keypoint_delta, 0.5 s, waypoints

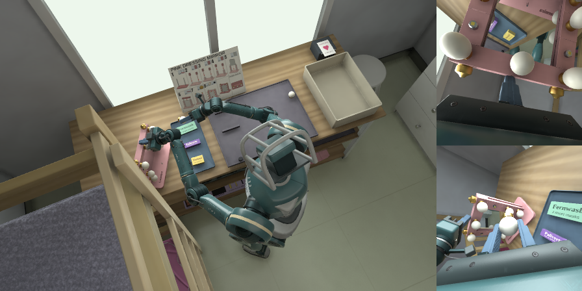R -274 1557 851, -85 51 -12, 34 70 63, 35. L -474 1514 709, -85 51 9, -8 3 -100, 0. Base. Camera 1800, -5 91 41, 100 6 0

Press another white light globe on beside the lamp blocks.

R396503483509511506476456473 L492525498508514491508515500 B500500500
